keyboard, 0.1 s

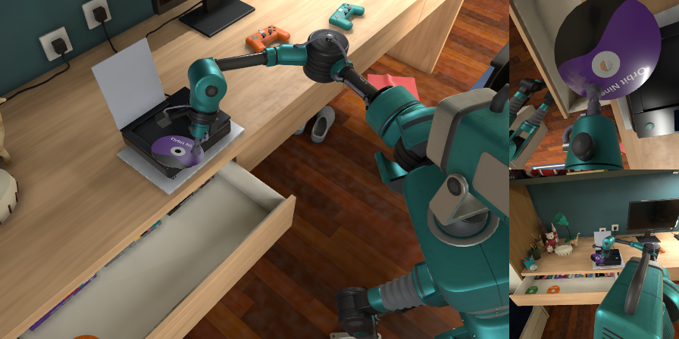R -124 749 633, -21 95 -22, -69 2 72, 0. Camera 1026, 1 79 61, 100 -2 0

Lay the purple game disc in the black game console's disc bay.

> a10 w26 i1 e2 l1
